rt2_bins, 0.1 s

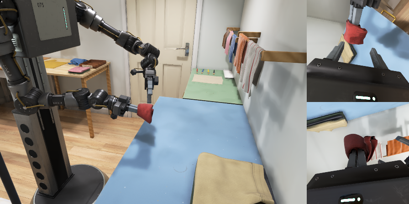R 580 -74 997, 97 11 -21, -11 99 2, 4. L 587 17 1028, 23 -75 -61, -23 57 -79, 75. Base. Camera 839 -821 1410, -24 87 -42, 96 27 0

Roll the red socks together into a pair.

0 128 128 128 128 128 128 254 131 124 134 141 130 126 78 128 128 128
